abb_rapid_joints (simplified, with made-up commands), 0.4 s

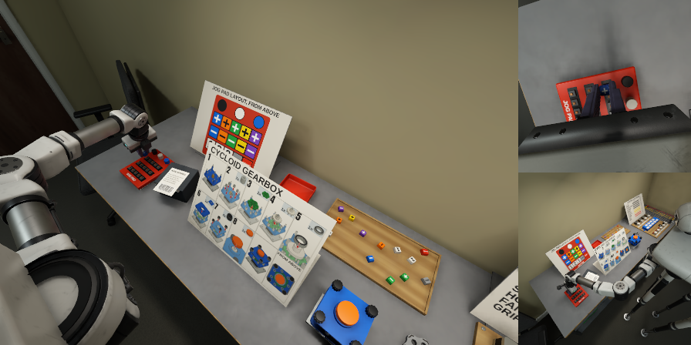R joints -92 95 103 76 101 73 -78, 592 573 63, 1 34 -94, 100 0 1, 17. Torso joints 683. Base. Camera 341 -230 727, 53 42 -74, 64 -77 2
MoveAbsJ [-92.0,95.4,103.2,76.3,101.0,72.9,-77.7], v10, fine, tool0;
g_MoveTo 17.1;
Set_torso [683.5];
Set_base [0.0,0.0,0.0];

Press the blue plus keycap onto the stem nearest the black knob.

MoveAbsJ [-91.6,94.9,103.5,75.8,101.3,72.6,-77.7], v10, fine, tool0;
g_MoveTo 9.7;
Set_base [-0.2,0.1,0.0];
